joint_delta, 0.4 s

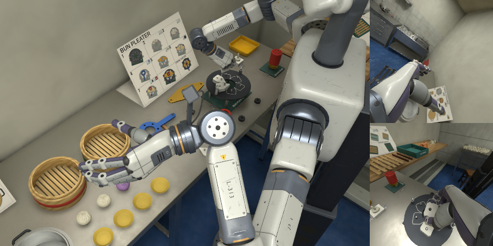R joints 71 58 -102 84 85 -108 -133, 392 -477 186, -7 -49 -87, -99 14 0, 24, tips 14 20 124, 14 72 125, 7 45 63, -10 43 56, -22 42 51. L joints -2 74 46 140 36 -96 135, 438 474 667, 98 -4 -22, -3 -100 4, 96, tips 15 12 123, 21 -106 124, 4 -106 125, -13 -107 122, -28 -104 102. Torso joints 888. Base. Camera 158 839 1220, 20 -64 -74, -94 -35 4

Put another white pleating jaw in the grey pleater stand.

R447496458466365601361485t502529492i505471490m500500500r500500500l501499501 L500499500499500501499500 B500500500
